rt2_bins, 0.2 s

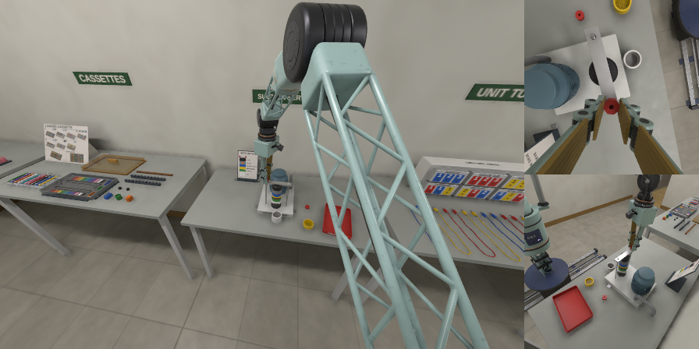R 858 330 245, 0 0 -100, -92 38 0, 27. Camera 67 224 834, 80 13 -58, 16 -99 0

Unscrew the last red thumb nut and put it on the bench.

0 128 128 128 128 128 158 232
